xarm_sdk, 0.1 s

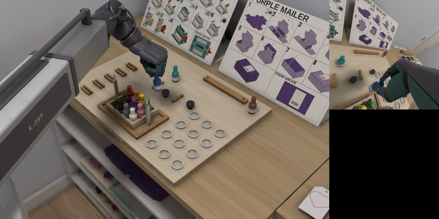R 587 428 167, 0 -1 -100, 84 -54 0, 0, tips 21 35 123, 22 61 122, 5 29 74, -9 31 82, -18 33 72. Base. Camera 232 -449 868, 30 68 -67, 91 -42 -3
arm.set_servo_cartesian([586.5, 427.5, 166.9, 179.7, 0.2, 57.2])
arm.set_gripper_position(0)
arm.move_thumb(20.8, 35.0, 122.9)
arm.move_index(21.6, 60.6, 122.1)
arm.move_middle(5.1, 28.8, 74.2)
arm.move_ring(-8.8, 31.1, 81.6)
arm.move_little(-18.2, 33.1, 72.2)
base.move(0.0, 0.0, 0.0)

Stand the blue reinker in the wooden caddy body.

arm.set_servo_cartesian([536.5, 448.6, 171.7, 180.6, 0.8, 57.2])
arm.move_thumb(21.6, 40.9, 121.1)
arm.move_index(21.1, 54.3, 120.4)
arm.move_middle(5.1, 28.6, 74.9)
arm.move_ring(-9.0, 31.2, 81.3)
arm.move_little(-18.3, 33.1, 72.4)
base.move(0.0, -0.2, 0.0)
